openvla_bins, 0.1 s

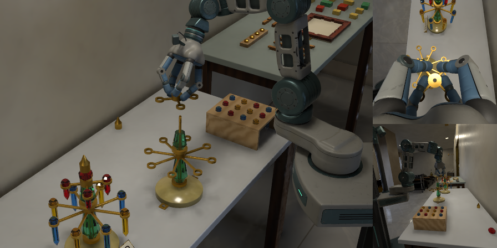R -36 -94 1685, -33 94 -1, -31 -10 95, 32, tips 0 -20 154, 18 0 153, 0 32 158, -32 0 158. Base. Camera 1142, 2 -85 -53

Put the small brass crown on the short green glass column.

129 134 118 128 128 128 28 128 128 128 128 128 128 128 128 128 128 128 128 128 128 128
